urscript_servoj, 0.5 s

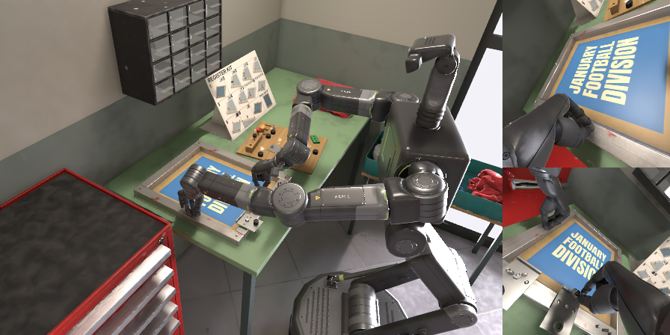R joints 87 19 -100 109 47 -94 112, 454 -35 83, 0 0 -100, 94 -34 0, 0, tips 15 41 125, 16 55 125, 7 45 63, -10 43 56, -22 42 51. L joints 77 7 -68 27 85 -65 -47, 653 94 40, -7 15 -99, -49 86 16, 0, tips 12 -45 122, 21 -44 123, 5 -49 124, -12 -51 122, -28 -88 110. Torso joints 287. Base. Camera 336 986 975, 12 -78 -61, -98 -19 5
servoj([1.5196, 0.3310, -1.7506, 1.8964, 0.8158, -1.6474, 1.9629]) # right
rq_move(255) # right
set_thumb([0.015, 0.041, 0.125]) # right
set_index([0.016, 0.055, 0.125]) # right
set_middle([0.007, 0.045, 0.063]) # right
set_ring([-0.010, 0.043, 0.056]) # right
set_little([-0.022, 0.042, 0.051]) # right
servoj([1.3394, 0.1143, -1.1847, 0.4735, 1.4750, -1.1271, -0.8199]) # left
rq_move(255) # left
set_thumb([0.012, -0.045, 0.122]) # left
set_index([0.021, -0.044, 0.123]) # left
set_middle([0.005, -0.049, 0.124]) # left
set_ring([-0.012, -0.051, 0.122]) # left
set_little([-0.028, -0.088, 0.110]) # left
set_torso([0.287])
set_base([0.000, 0.000, 0.0000])

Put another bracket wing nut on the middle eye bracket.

servoj([1.4917, 0.3027, -1.7557, 1.9213, 0.8056, -1.6908, 2.0168]) # right
rq_move(254) # right
set_thumb([0.017, 0.049, 0.122]) # right
set_index([0.017, 0.046, 0.122]) # right
set_little([-0.021, 0.041, 0.052]) # right
servoj([1.3192, 0.1036, -1.1835, 0.4351, 1.4779, -1.1158, -0.8494]) # left
rq_move(253) # left
set_thumb([0.021, -0.082, 0.098]) # left
set_index([0.019, -0.027, 0.113]) # left
set_middle([0.005, -0.038, 0.118]) # left
set_little([-0.027, -0.087, 0.110]) # left
set_torso([0.286])
set_base([0.000, 0.000, 0.0002])
